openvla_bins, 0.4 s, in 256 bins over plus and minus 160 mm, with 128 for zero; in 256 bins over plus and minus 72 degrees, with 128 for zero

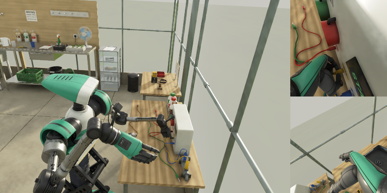R 0 187 796, 46 22 86, 72 48 -50, 96, tips 15 -12 123, 21 106 124, 4 106 125, -13 107 122, -28 104 102. L 215 350 1636, 43 90 -6, -1 -6 -100, 1, tips 16 -37 105, 18 -60 108, 7 -45 62, -10 -43 56, -22 -41 51. Base. Camera 1111, 5 -89 -45

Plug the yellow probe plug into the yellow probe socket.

128 128 128 128 128 128 255 128 128 128 128 128 128 128 128 128 128 128 128 128 128 128 127 126 128 128 128 128 7 125 146 139 124 107 142 128 128 128 128 128 128 128 128 128 128 128 128
